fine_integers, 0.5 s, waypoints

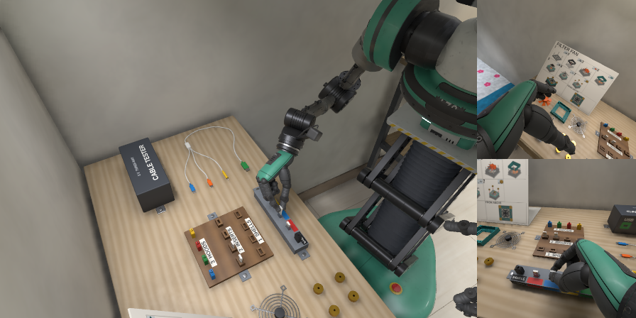R 479 -148 56, 20 57 -80, 95 -32 1, 0, tips 15 40 124, 17 52 125, 6 45 63, -10 43 56, -22 42 51. L 470 193 283, 45 -66 -60, -81 -59 4, 96, tips 15 12 123, 21 -106 124, 4 -106 125, -13 -107 122, -28 -104 102. Base. Camera 847 171 737, -42 -55 -73, -78 63 -2
47869,-14807,5562,-21668,-15692,-7434,0,1534,4019,12366,1703,5237,12527,644,4500,6291,-988,4317,5630,-2218,4151,5111,46981,19342,28339,22118,-10990,10805,9600,1503,1196,12310,2112,-10563,12425,398,-10616,12531,-1257,-10692,12153,-2814,-10437,10222,0,0,0

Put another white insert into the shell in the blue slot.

47706,-14661,4277,-21695,-15668,-7255,0,2240,8118,9766,2605,1234,9626,643,4509,6359,-1000,4312,5653,-2103,4154,5100,47097,19319,28303,22123,-10988,10791,9600,1502,1195,12310,2112,-10562,12425,398,-10616,12531,-1257,-10692,12153,-2815,-10437,10222,8,-7,1
